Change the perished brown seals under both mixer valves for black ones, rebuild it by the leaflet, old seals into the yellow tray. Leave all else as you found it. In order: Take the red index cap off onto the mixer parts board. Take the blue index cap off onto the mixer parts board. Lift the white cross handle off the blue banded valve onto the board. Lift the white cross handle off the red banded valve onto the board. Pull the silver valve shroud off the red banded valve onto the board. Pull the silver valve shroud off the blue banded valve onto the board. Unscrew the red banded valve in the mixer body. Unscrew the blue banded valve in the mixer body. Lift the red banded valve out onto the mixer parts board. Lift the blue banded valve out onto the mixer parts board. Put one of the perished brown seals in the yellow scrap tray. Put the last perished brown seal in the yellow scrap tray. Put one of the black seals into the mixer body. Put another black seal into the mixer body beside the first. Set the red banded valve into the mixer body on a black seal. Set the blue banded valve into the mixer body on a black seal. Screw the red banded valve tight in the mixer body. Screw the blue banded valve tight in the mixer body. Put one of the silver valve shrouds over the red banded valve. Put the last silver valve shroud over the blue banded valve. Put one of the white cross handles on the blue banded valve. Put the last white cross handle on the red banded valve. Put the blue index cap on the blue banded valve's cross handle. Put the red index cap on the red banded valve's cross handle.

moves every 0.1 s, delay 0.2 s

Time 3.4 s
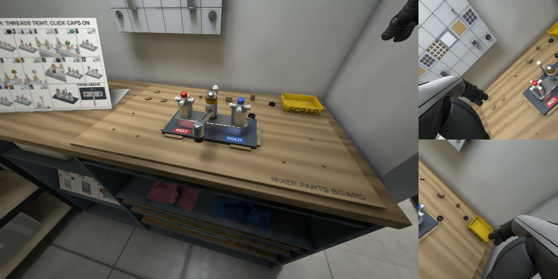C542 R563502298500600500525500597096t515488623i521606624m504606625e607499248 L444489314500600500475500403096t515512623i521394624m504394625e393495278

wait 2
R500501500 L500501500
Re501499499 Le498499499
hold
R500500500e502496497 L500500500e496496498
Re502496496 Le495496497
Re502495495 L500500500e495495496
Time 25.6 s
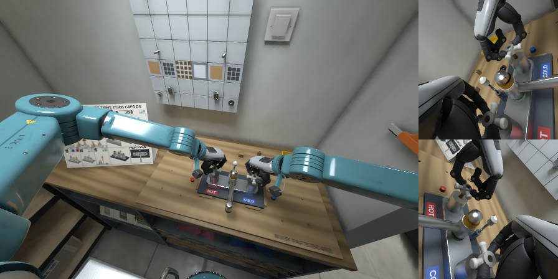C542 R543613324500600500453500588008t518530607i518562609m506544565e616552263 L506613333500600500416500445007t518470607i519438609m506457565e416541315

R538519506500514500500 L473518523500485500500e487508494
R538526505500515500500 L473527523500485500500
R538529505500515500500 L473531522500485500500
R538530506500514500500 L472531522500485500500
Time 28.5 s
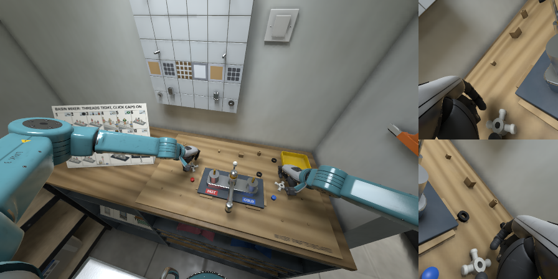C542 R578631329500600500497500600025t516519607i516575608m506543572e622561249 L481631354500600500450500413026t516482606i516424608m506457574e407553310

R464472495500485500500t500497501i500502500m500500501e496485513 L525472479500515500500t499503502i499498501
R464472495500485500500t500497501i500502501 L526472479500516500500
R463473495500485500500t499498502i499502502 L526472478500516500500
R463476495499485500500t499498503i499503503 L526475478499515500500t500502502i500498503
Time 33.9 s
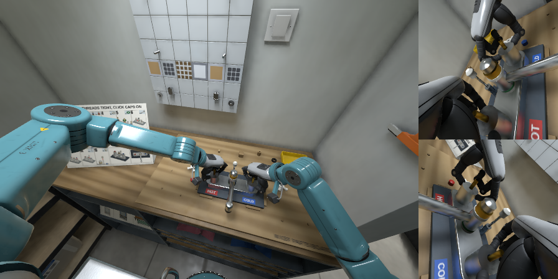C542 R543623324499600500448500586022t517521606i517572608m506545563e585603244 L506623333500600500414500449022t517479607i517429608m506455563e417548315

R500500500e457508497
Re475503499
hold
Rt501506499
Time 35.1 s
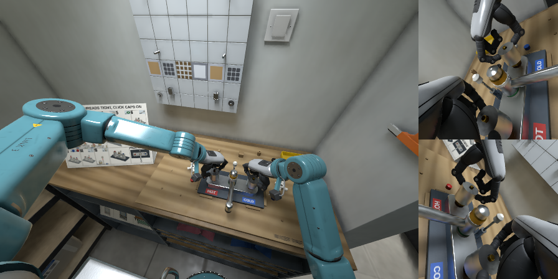C542 R543617323500600500448500586022t516522606i517572607m506545563e568608245 L506617333500600500414500449022t517479607i517429608m506455562e417544315

R500475500t500502499e517488515 L500475500
R501476500m500499502e517487515 L500476500
R505485511500501500500e522484515 L501485510500499500500
R513501526500502500500e521483514 L503499524500498500500
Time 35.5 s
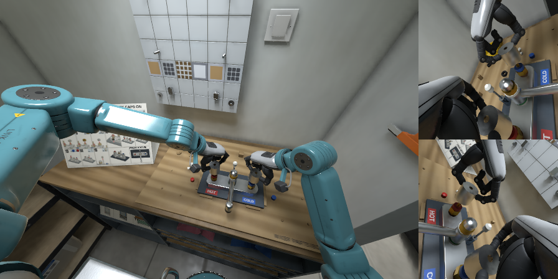C542 R543606323500600500448500586022t517521606i517572608m506545564e576603251 L506606333500600500414500449022t517479607i517429608m506455564e416537315

R519515536500503501500 L505514534500497500500
R521523539500502501500t500503499i500496499 L505524535500497500500
R520527539500502500500t500504499i500495499m500501499 L504529533500497500500t500496499
R520529539501503500500m500501498e506487513 L504531533500497500500i501506498
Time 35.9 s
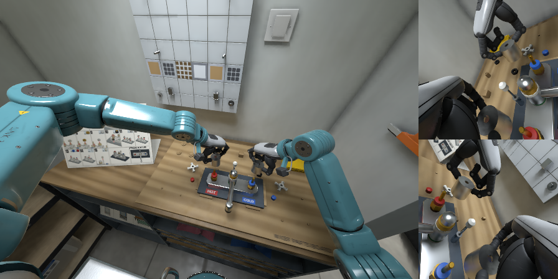C542 R549608334500600500451500587021t517521606i517572608m506544565e583597257 L507608343500600500416500446022t517479607i517429608m506455564e418536316

R520529539501503500500t500505498i501494498e505485515 L504532533500497500500t500495499m500500499
R521529539501503500500t500506498i501493498e502482518 L504532532501497500500t500494498i501507497
R517528534501502500500e499483518 L502530525t500493498i501508497
R514528527t500507498i501492498e495487515 L501528514m500500499
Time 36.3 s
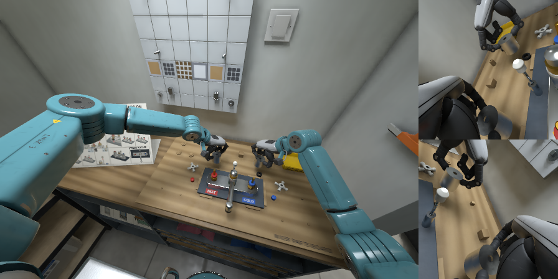C542 R557619349500600499454501589022t517521606i517572608m506545563e585591263 L509619356500600499418499443022t517479607i517429608m506455564e427543318

R508525517501501500500e492493509 L500523506
R503520507 L500517502t500494498i501507498
R500513501 L500510500t500496499i501505499
R500506499501500499500t501506498i501493498 L500505499t500497499i500504499m500500501
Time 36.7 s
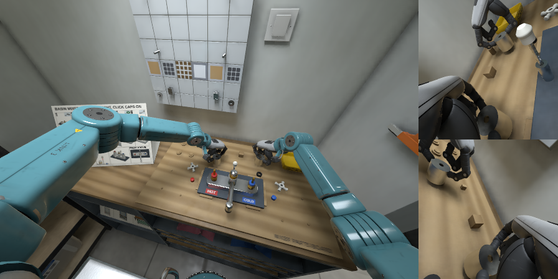C542 R563631361499600499456501590022t516522606i517571608m506545563e583585269 L510632363500600500419500442022t517479607i517429608m506455563e433551318

Rt501504499i501496499
R500501500t500503499 Lt500496499i500505498
Rm500500501 Lt500495499i501506498
Ri500496499 Lt500494499i501507498
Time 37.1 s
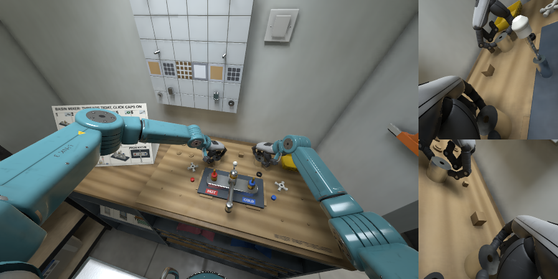C542 R563633361500600500456500590022t517521606i517571608m506545563e582586269 L510633363500600500419500442022t517479607i517429608m506455564e434552318

Rm500499502 Lt500493498m500500499
L501501500500499500500i501508497
hold
Rt500501500i500498500 Lt500497499i501504499
Rt500499500i500499500m500501499 L500501500t500501500i500500501m500500501
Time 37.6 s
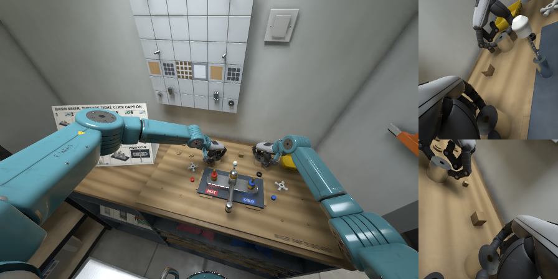C542 R563633361500600500456500590021t517522606i517572608m506544565e582586269 L510634363500600500419500441022t517479607i517429608m506455563e434553318

Ri500501500 Li500499500
Rt500498500i500502500 Lt500502500i500498500
Rt500497500i500503500 Lt499503500i499497499
Rt498497500i499504499 Lt498504501i499496500
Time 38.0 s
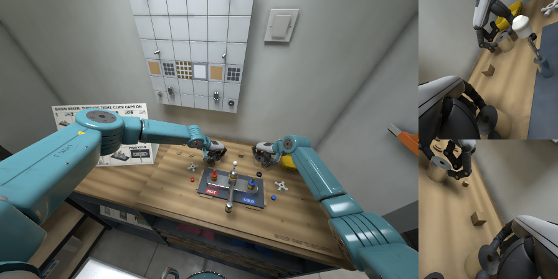C542 R563633361500600500456500590023t517521607i517572608m506545564e582586269 L510634363500600500419500441023t517480607i517428608m506455564e434553318

R500496500t498492505i498508505m500499504 L500496500t498508505i498491505m500501504
R500490500t499494505i499507505m500499507 L500490500t499506505i499493505m500501507
R500484501m500499508 L500483501m500501508
R500481500t500499501i500500499 L500480500t500501500i500500499m500500506
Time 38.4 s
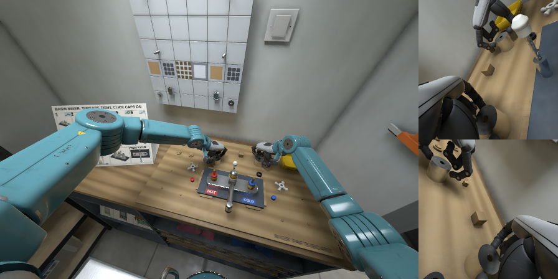C542 R563633361500600500456500590029t515517607i516577609m506545565e582586269 L510633363500600500419500441030t515484608i516423609m506455564e433552318

R496481493t500500499m500500503 L499480494499504500500t500499499m500500504e493485501
R491484483500502500500t500501498i500499499m500500502 L498483486500511500500i500501499
R487486476500503500500t500502499i500499500 L498485481500516500500t500498499i500501500
R486486473499504500500t500505500i501496500m500500499 L498485480500517500500t501496500i501504500m500500499
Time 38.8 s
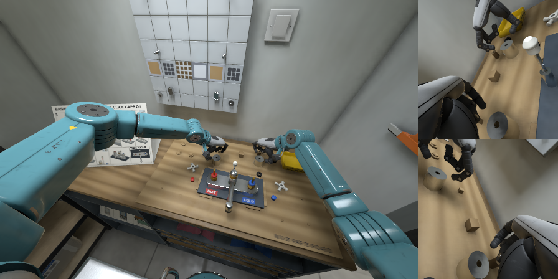C542 R562625360500600500456500590035t515512611i515581611m506544573e584585269 L510626362500600500418500443035t515488611i515419611m506456573e431548319

R486486472499504501500t500500501i500499500m500500501 L497485480500517500500t500500501i500501500m500500501
R486486472500504501500t500502500i500497499m500500499 L497486479499517500500t500498500i500503499m500500499
R485486472500503500500t500500497i500500496m500500501 L498485479499518500500t500500496i500500496m500500501
R485486472499503500500t500499500i500501500 L498485480499518500500t500500499i500499500
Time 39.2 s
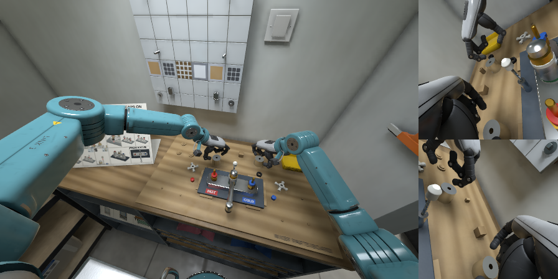C542 R557619349500600500461500592030t515516610i516578611m506544573e587591261 L509619354500600501407500464031t515485610i516422611m506456573e425544318

R485486472499504500500t500502500i500498500m500500499 L497486480500517500500t500498500i500502500m500500499
R485486472499504500500t501503498i501498499m500500501 L497487480500517500500t501500499i500499500m500500501
R485487473499504500500t500501499i500499499m500500501 L497488479500517500500t501498498i501502498m500500499e495497499
R486488474499503500500t500502499i500498499m500500499 L498490479499517500500t501500498i500500498m500500501e497497499
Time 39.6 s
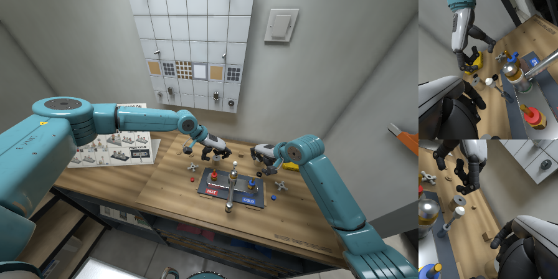C542 R550613337500600501467499594031t515515610i515579610m506544574e587595256 L508613345500600500401500489031t515485609i515422610m506456574e421544317

R488491478499503500500t500501499i500498499m500500501 L497492481499516500500t500499499i500499500
R492493483500502500500t500499500i500501500m500500499 L497493481499516500500t500497499i500502499m500500499
R495497490500501500500t501504498i501497498m500500499 L498496487500511501500t500499499m500500501
R498499496t501501498i500499499m500500501 L500499494500505501500t500498499i500500499m500501500
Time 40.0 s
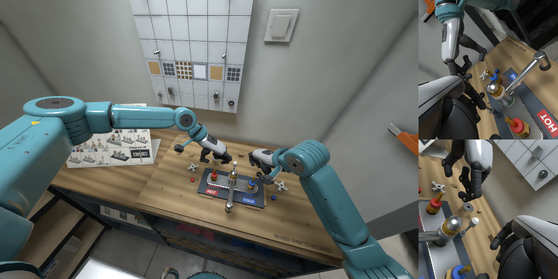C542 R544608326500600500472500596027t515518608i516575609m506544573e586598253 L506608336501600500401501515029t516483607i516423608m506456574e419543316

Rt501501499m500500501 L501500499t501495499i501503499m500500499
Lt500499500i500502500m500500499
Lt500497499i500505499m500500498
Lt501495499i501506498m500500497
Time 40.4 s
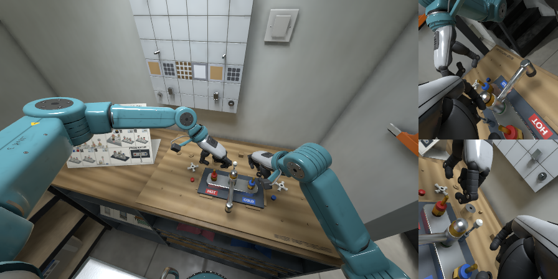C542 R543607323500600500473500596024t516520606i516574607m506544574e586599252 L506607333500600500403500525025t516481606i516424607m506457574e419544316

Lt500501500i500499500m500500501
R499500501 Lt500503501
Li499496502
hold
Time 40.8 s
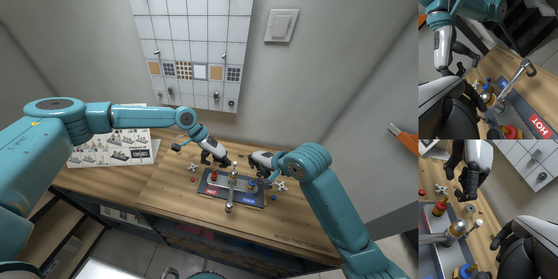C542 R543607323500600500473500596024t517519607i516574607m506544574e586599252 L506607333500600500403500525018t517476605i517430606m506457571e419544316

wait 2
Lt501502505i500496507m500500506
Lt503510513i501486515m499494525
Lt500521517i503474516m499469546
Lt498526512i505472508m500443544
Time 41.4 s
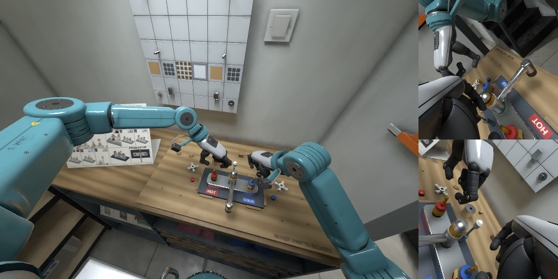C542 R543607323500600500473500596024t517519607i516574607m506544574e586599252 L506607333500600500403500525025t516481607i516425609m506457575e419544316

Lt498521505i505486503m501443527
Lt499513500i505496500m501462507
Lt499505499i503500500m501485499
hold
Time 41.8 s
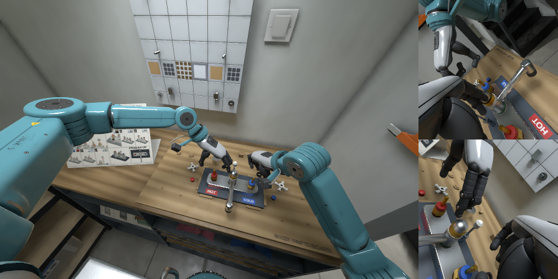C542 R543607323500600500473500596024t517519607i516574607m506544574e586599252 L506607333500600500403500525090t516507624i520394624m505409626e419544316

Ri500501501 Lt499501500
Rt500498505i500505507m500500505
Rt503490513i501515515m499505523
Rt500480517i503526516m499528544
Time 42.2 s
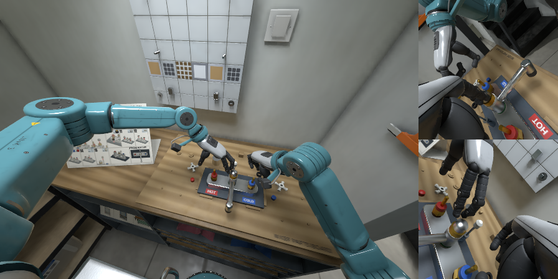C542 R543607323500600500473500596024t517519607i516574607m506544574e586599252 L506607333500600500403500525096t515511623i523397625m506394625e419544316

Rt496473512i506525509m500551545
Rt499478504m501558528
Rt499488499i505505499
Rt500495499i503501500m501519500
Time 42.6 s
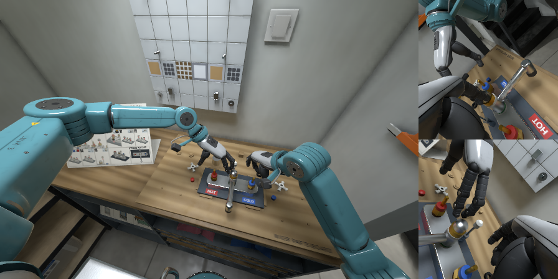C542 R543607323500600500473500596067t517501624i519600625m505566617e586599252 L506607333500600500403500525096t515513623i523398625m506394625e419544316

Ri502501500
hold
hold
R500503500t500503501i500494501m500497499 L500503500t500495501i501501500m500504500
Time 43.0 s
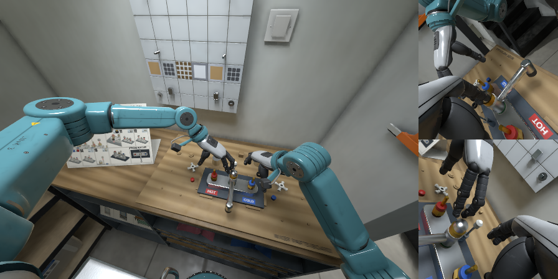C542 R543607323500600500473500596096t515488623i524606624m506606626e586599252 L506607333500600500403500525096t515513623i523398625m506394625e419544316

R500506500t500508501i500492501m500492499 L500506500t500491502i501505500m500508500
R500507500t500509502i500493501m500489500 L500507500i501505500m500501500
R500507500t500509500i500493500m500489500 L500507500t500491503i500499500m500503501
R500507500t500511500i500490500m500489500 L500507499t500501500i500493498m500503500
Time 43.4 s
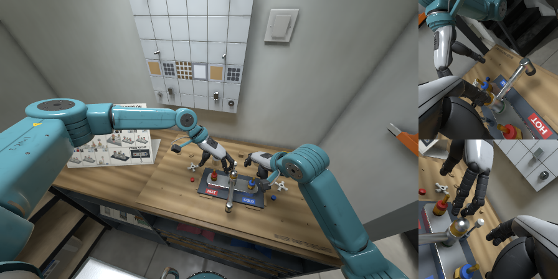C542 R543608323500600500473500596096t515491624i524600625m506603625e586599251 L506608333500600500403500525094t515509624i524402627m506397625e419544316

R500507500t500504500i500498500m500499500 L500507499t500497500i500497498m500510500
R500507500t500517501i499492501m500492500 L500507500t500494499i500504499m500511500
R500507500t500503500i500497500m500496500 L499508500t500493499i500505498m500512500
R501507500t500507500i500490500m500490500 L500508500m500512500
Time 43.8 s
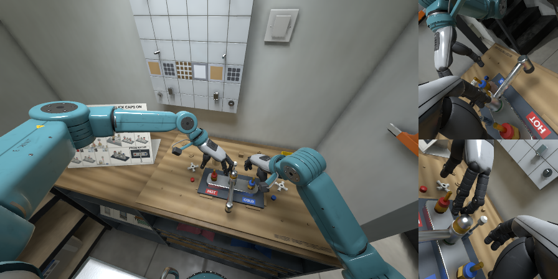C542 R543611323500600500473500596073t515503625i524591625m506591625e586600250 L506611333500600500403500525086t515504625i523403627m506402625e419546316

R501509500t500506499i500491499m500488500 L500509500t500495499i500505499m500512500
R500515500t500508499i500490499 L500514500t500491500i500510500m500511500
R500520500t500508500i500495500m500495500 L500520500t500489500i500513500m500505500
R500520500t500503500i500495500m500498500 L500521500t500489500i500511500m500504500e504508500
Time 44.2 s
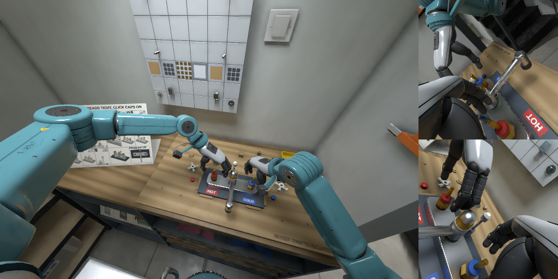C542 R543614324500600500473500596057t515510625i524583626m506582625e586601248 L506615333500600500403500525068t515496624i523409625m506417625e420548316

R500517500t500502500i500499500m500498500 L500517500t500496500i500501500m500504500
R500510500t501511498i500493499m500492498 L500509500t501485498i500505500m500510498
Rt500501500i500499500m500499500 L500504500t500499500i500503500m500501500
Lt500492499i500506499m500502499
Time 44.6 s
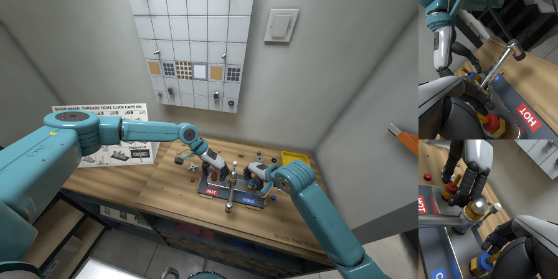C542 R543623324500600500473500596043t515518624i524576625m506575625e586603244 L506623333500600500403500525046t515484625i523421626m506425625e421552316

Rt499499501i500499501m500499501 Lt501484496i499512498m500509498
Rt500504500i500496500m500496500 Lt500497500i500504500m500504500
Ri500495500m500495500 Lt500499501i501503501m500503501
Rt500505500i500495500m500495500 Lt499507502i501501501m500502502
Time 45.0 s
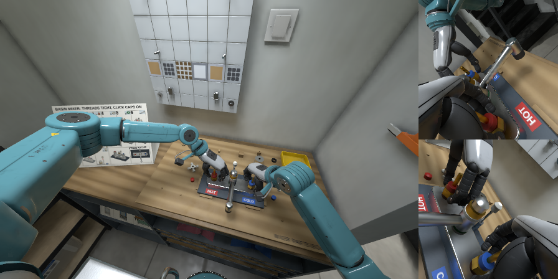C542 R543623324500600500473500596038t515520625i524574626m506573625e586603244 L506624333500600500403500525025t516472623i523430624m506433624e421552316

Rt500504500i500495500m500495500 Li501504500
Rt500504500i500495500m500495500 Li500506500m500505500
Rt500504500i500495500m500495500 Li500505500m500505500
Rt500504500i500495500m500495500 Li500505500m500505500
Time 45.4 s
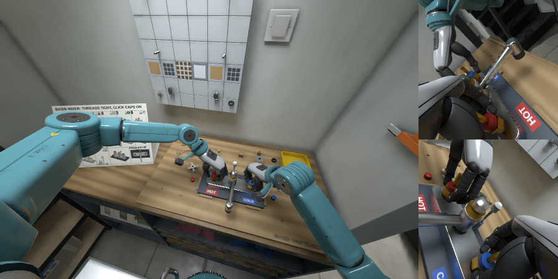C542 R543623323500600500473500596026t515526624i524568625m506566625e586603244 L506624333500600500403500525028t515477625i524433625m506435626e421552316

Rt500504500i500495500m500495500 Li500506500m500500499
Rt500499500i500495500m500501500 Li500505500m500499499
Rt501513496i499494498m500494497 L499500500t501494499i499502499m500504498
Rt502526490i498489495m499488494 Lt502482496i498507497m500510497
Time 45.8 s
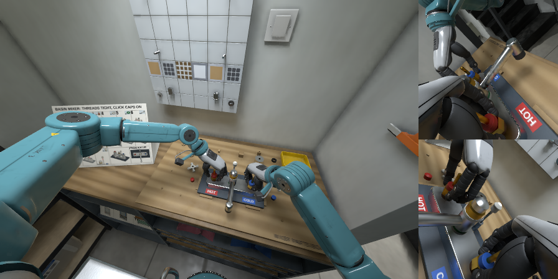C542 R543623324500600500473500596020t516528625i524563626m506563626e586603244 L506624333500600500403500525025t515478625i524438626m506437626e421552316

Rt503531487i498487494m499485493 Lt503470490i497513494m499516494
R500500500t502524491i498489496m500488495 Lt503467486i497517493m499518491
Rm500488495 Lt503468487m499518491
Rt502524491i498488496 Li498517493m499519491
Rt502525491
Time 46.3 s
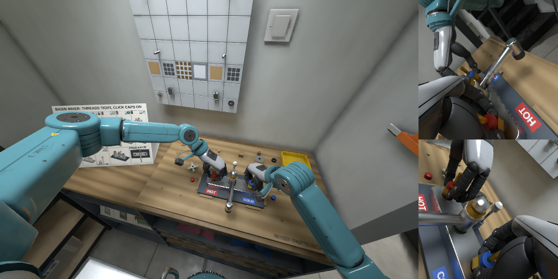C542 R543623323500600500473500596016t516531624i524562625m506562625e586603244 L506624333500600500403500525016t516471623i523440625m507439625e421552316

Lt501469487
Rt502526490i497487496m500487495 Li496516494
R499500500500498500500t502527489i497487495m500487494 L499500499500498500500
R499500500500491500500t502529488i497486495m500486494 L499500500500489500500e496489501
R499500500500483500500t502530487i497485494 L499500500500478501500
R500500500499479500500t502533485i497484493m499484492 L498500500500473501500
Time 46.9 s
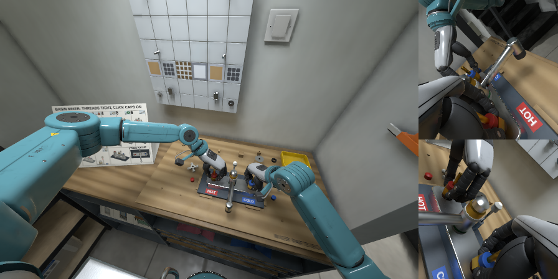C542 R543623323500600500472500596016t516531624i524562625m506562625e586603244 L506624333500600500403500523016t517471624i524440625m508439625e421552316

R499500500499477500500 L498500500499471500500e494489499
R499500500500477500500t499533485i498483493 L498500501499470499500t506469487i497514494m496521489
R499500500500477501500 L498500501500470500500
R499499500500477501500t496532486 L498500502500469500500t512469487i497512495m495523488
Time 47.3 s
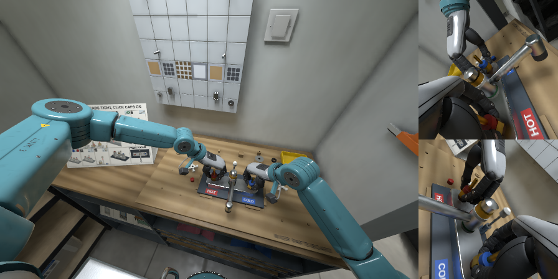C542 R543623323500600500446501584015t520531624i523562625m505561624e591600246 L506623332499600500401499488015t511470623i524442625m509438626e419545316

R499499499500472500500 L498500503500462500500
R499500499500464500500t493532486m501487494 L497500503500452501500t516469488i498510496m495524488
R499500499499460500500 L497500503501446501500t517470487m493525487
R499500499500459500500t493531485m501486493 L497500502501444500500e531524503
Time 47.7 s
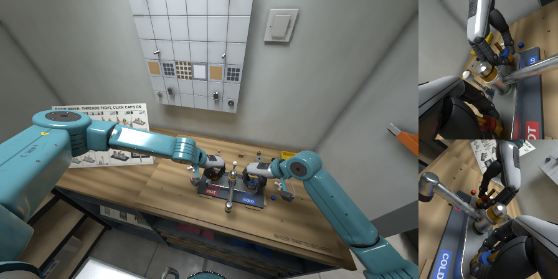C542 R543623324500600500420500560014t522532624i524563625m504560624e594595250 L506624332500600499417500445014t506469622i524444624m512437626e416552314

R499500500500458500500t495528488i497485495m501486493 L498500500500444500500i497515494m499521489
R499500501500458500500t497531487m500484493 L500500499500445500500t501471488m499518490
R499500501500469500500t499516495i498494498m500492497 L500500498500459500500t498486496i498508497m499508496e536515499
R499500501500486500500t502501500i500501500m499499500 L501500498500481500500t498500500i500499500m499499500
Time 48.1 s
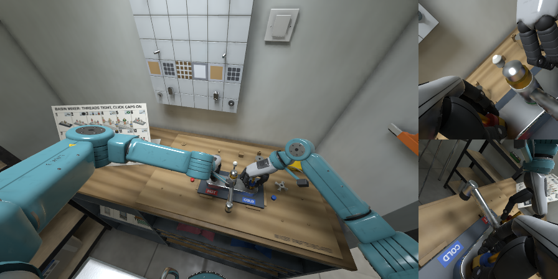C542 R543623323500600500400500504015t516531624i525560624m506562625e593587261 L506623333500600500481500402014t523470623i525440625m506441625e428563315

R499500501500510499500t502500500i500502500m499500500 L501500498500509500500t498501500m499499500
R500500501500536499500t502499500i500502500m499501500 L500500498500535500500t499501500i500498500m500498500
R500500500500552499500i500503500m500502500e516525462 L500500499500551500500t499502500i500499500m500498500e458480500
R500500499501556500500t501498500i500503500m500504500 L500500499500556500500t499503500i500497500m500497500
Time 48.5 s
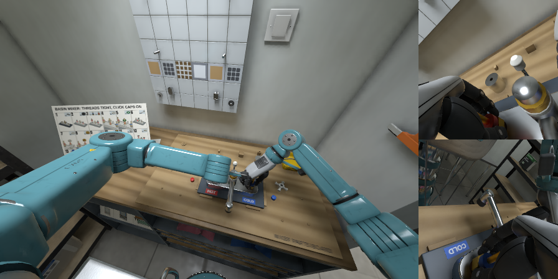C542 R543623323500600499401500483019t516528624i525562625m505563625e590584266 L506623333500600500510500401018t521471624i525438625m506438626e436566315

R500500500501555500500t500494500i500508500m501507500 L500499499500556500500t497508500i499491499m500490499
R500499500500554500500t499493500i499506501 L500499499499555500500t496506500i499490499m500490499e475471499
R500499500500548501500t498496500i499504500m501504500e486520480 L500499500499548499500t496503501i499494500e490465503
R500499500501537501500i499501500 L500498501500537499500m500499500
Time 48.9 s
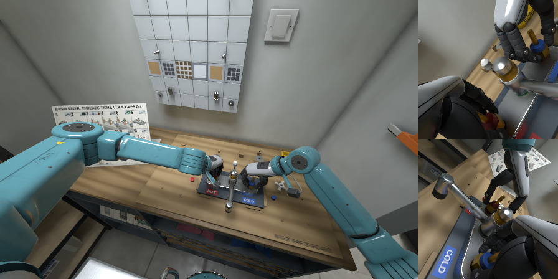C542 R543623323501600500418501558025t517526624i525566625m505567625e595594251 L506623332499600500437500422025t520475624i525434625m506434626e419558314

R500500500501529500500 L500499501500529499500t498499500i500501500
R500500500500526499500 L500499501499526499500i500501500
R500500500499526500500 L500499502500526500500t499499500i500501500
R499500500500527500500 L500499502500527500500e505510501
